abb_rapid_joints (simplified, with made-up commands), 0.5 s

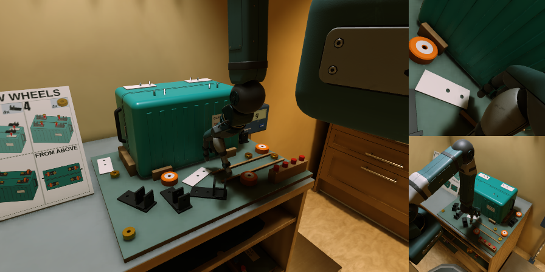R joints 11 67 121 -40 -5, 466 -66 59, -9 -3 -100, 99 -12 -9, 64, tips 15 -9 124, 15 96 125, 6 44 74. Torso joints 853. Base. Camera 57 334 399, 69 -60 -41, -65 -76 1
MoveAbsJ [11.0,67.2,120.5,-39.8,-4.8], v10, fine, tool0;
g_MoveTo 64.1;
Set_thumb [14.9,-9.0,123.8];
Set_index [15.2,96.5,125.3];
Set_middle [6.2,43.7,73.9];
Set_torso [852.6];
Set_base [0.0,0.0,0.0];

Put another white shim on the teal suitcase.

MoveAbsJ [4.9,70.1,118.7,-47.3,-18.9], v80, fine, tool0;
g_MoveTo 40.4;
Set_thumb [15.1,8.5,118.2];
Set_index [15.3,80.0,110.3];
Set_middle [5.9,43.8,73.9];
